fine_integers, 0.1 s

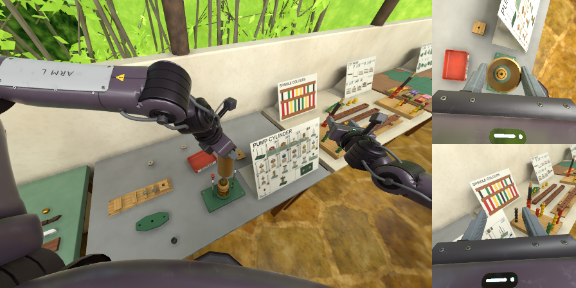R 618 -425 357, 95 -24 -18, -24 -97 0, 61. L 439 0 349, 34 -37 -86, -75 -67 -1, 57. Base. Camera 134 5 710, 67 7 -74, 10 -99 0
61759,-42519,35660,22775,-2791,19064,6108,43931,17,34894,25991,-11667,7055,5723,0,0,0

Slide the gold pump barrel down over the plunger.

61787,-42420,35679,22772,-2772,19061,6108,43914,122,32431,25993,-11655,7032,4695,-3,1,0
